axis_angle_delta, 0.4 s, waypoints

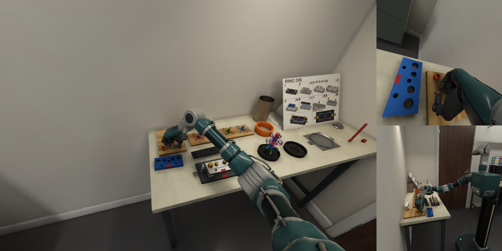R 641 -37 23, 0 1 -100, 45 89 1, 6, tips 17 32 106, 18 63 107, 6 43 73, -10 41 65, -21 39 59. Base. Head -11 38. Camera 139 -19 552, 77 -15 -62, -19 -98 0

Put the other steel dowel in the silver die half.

position: 0.1 0.0 -0.6; gripper: 0.0; thumb: 0.0 0.4 0.0; index: 0.1 -0.7 0.1; middle: 0.0 0.0 0.1; ring: 0.0 0.0 0.1; little: 0.0 0.0 0.1
base: 0.0 0.0 0.0
head: 0.1 0.0
